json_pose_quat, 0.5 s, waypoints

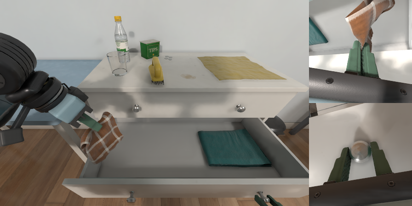R 360 -396 570, 83 1 -56, -1 100 1, 34. L 472 166 848, 20 -31 -93, 54 83 -17, 3. Base. Head 0 40. Camera 263 0 1107, 77 0 -64, 0 -100 0
{"right": {"position": [0.360, -0.396, 0.570], "rotation": [0.468, -0.002, 0.883, 0.005], "gripper": 0.034}, "left": {"position": [0.472, 0.166, 0.848], "rotation": [0.140, 0.267, 0.945, -0.127], "gripper": 0.003}, "base": [0.000, 0.000, 0.000], "head": [0.001, 0.699]}

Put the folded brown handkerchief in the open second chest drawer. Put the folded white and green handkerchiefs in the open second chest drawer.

{"right": {"position": [0.346, -0.398, 0.570], "rotation": [0.465, -0.002, 0.885, 0.004], "gripper": 0.000}, "left": {"position": [0.471, 0.166, 0.848], "gripper": 0.000}}
